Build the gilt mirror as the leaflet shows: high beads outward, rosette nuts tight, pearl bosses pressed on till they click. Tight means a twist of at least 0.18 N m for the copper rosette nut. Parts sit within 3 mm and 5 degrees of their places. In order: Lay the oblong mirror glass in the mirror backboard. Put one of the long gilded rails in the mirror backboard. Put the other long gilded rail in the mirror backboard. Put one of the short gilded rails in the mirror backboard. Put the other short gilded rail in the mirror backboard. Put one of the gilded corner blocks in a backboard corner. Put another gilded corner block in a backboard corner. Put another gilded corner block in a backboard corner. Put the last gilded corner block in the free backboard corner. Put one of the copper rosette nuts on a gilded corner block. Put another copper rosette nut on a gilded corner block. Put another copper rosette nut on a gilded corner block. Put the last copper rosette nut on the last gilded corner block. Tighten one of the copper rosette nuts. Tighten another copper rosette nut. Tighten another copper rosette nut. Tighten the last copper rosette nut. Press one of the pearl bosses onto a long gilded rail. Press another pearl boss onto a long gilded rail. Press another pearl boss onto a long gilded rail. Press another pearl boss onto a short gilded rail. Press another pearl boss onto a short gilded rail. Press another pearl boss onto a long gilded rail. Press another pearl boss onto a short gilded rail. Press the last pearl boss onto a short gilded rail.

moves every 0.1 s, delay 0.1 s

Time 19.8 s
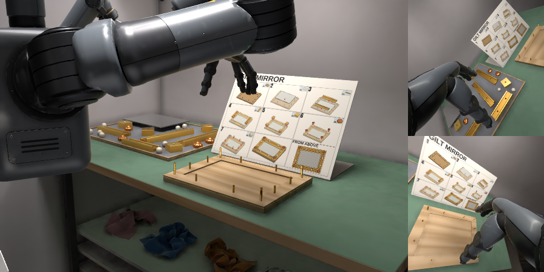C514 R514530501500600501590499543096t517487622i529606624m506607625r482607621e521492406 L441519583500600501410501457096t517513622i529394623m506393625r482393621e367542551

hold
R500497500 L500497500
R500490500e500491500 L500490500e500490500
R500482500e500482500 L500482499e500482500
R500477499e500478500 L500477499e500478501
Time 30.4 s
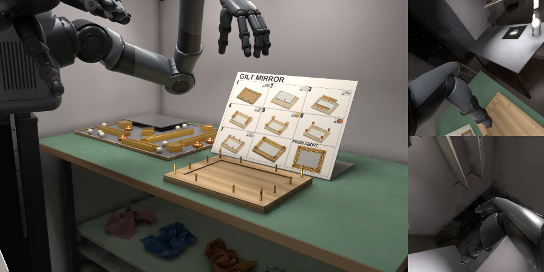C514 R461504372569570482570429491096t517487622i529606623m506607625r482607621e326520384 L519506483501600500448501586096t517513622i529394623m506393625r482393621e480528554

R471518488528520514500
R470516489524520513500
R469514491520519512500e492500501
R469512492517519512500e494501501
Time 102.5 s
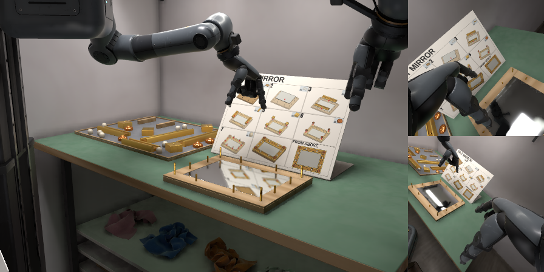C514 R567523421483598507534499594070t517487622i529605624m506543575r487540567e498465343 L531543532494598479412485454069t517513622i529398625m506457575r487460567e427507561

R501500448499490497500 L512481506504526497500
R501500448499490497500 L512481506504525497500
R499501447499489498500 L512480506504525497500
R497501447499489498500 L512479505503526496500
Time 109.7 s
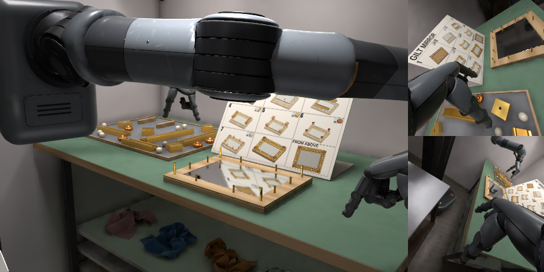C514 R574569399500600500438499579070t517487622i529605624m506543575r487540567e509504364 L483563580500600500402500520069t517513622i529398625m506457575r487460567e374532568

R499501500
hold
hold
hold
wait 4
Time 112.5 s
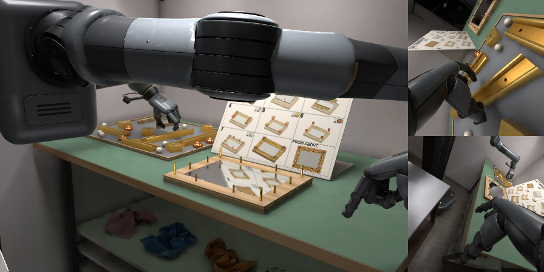C514 R574569399499600500438499579070t517487622i529605624m506543575r487540567e509504364 L468584624525593525421505561033t517487610i527420611m506456575r487460567e377537566

L499503501
L499508501
L499513500
L500515500
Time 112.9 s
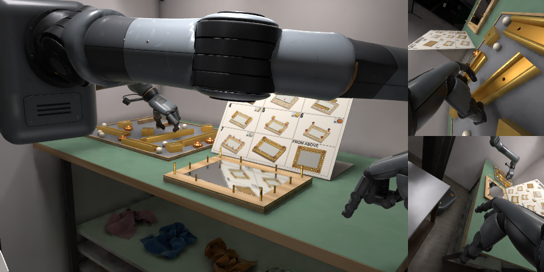C514 R574569399499600500438499579070t517487622i529605624m506543575r487540567e509504364 L468586624525594525421505561033t517488610i527420611m506456575r487460567e377538566

L500514500
L500510500
L500507500
L500504500
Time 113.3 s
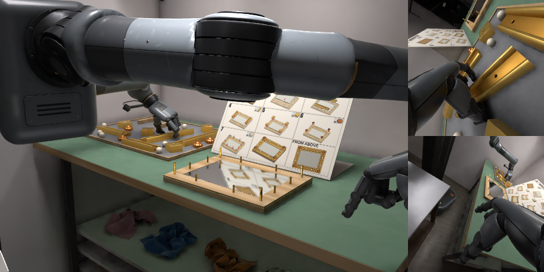C514 R574569399499600500438499579070t517487622i529605624m506543575r487540567e509504364 L468592624525593525421505561033t517487610i527420611m506456575r487460567e378540565

L500504499
L500504500
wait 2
Lt501495498i500505498
hold
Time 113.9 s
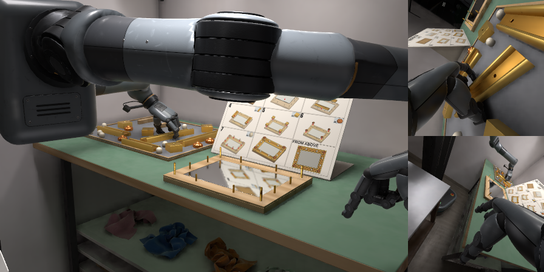C514 R574569399500600500438499579070t517487622i529605624m506543575r487540567e509504364 L468592624525593525421505561033t517487610i527420611m506456575r487460567e379540565

Lt501497499
Lt500502501i500504500
Lt500496499i500504499m500500499
Lt501489498i500509497m500500497r500500497
L499495500t502482496i499514494
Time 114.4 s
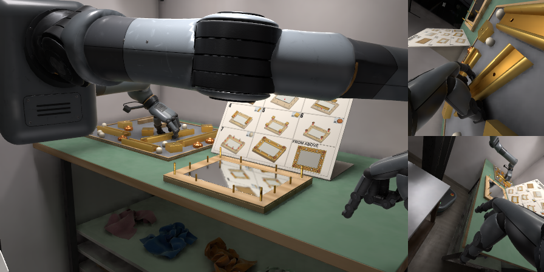C514 R574569399499600500438499579070t517487622i529605624m506543575r487540567e509504364 L468593624525593525421505561027t517484608i526426609m506456575r487460567e379540565

L499482500i499514494m500500497r500500497
L502467497501501500500t502486497i499513495m500500497r500500497
L507457491500503500500t502488497i499512496m500500497r500500497e494484507
L514461481500507500500m500500497r500500497
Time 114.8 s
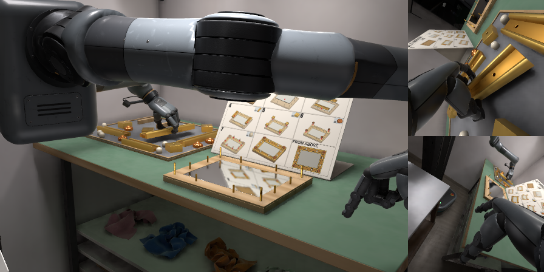C514 R574569399499600500438499579070t517487622i529605624m506543575r487540567e509504364 L468585623525593525421505561023t517481608i526427609m506456571r487460563e377538566

L523473468500511500500i499511496m500500497r500500497
L528487459499514501500
L528495456499515500500t502489498i499511497m500500497r500499497
L527498454500515500500i499510497m500500497
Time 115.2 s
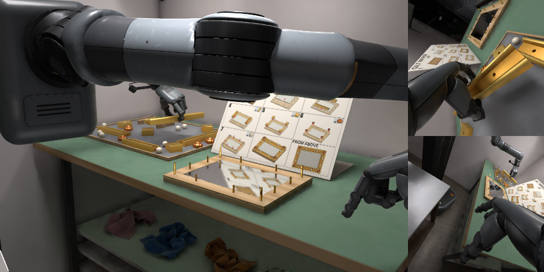C514 R574569399499600500438499579070t517487622i529605624m506543575r487540567e509504364 L478573610528594521431504573024t517481608i526427609m506456567r487460559e379535568

L526499453500515500500
L524499453500515500500t501490497m500499498r500499499
L523499452499515500500
L522499451499515500500t502491497r500499499
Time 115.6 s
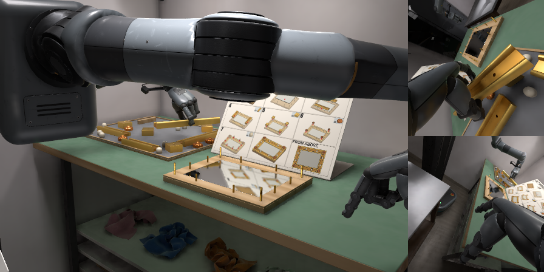C514 R574569399500600500438499579070t517487622i529605624m506543575r487540567e509504364 L489573589532594514450504586024t517481608i526427609m506456564r487459557e385538568

L520499450500516500500
L518499450500516499500i499509497r500499500
L517499449499516499500e520503498
L516499448499516500500
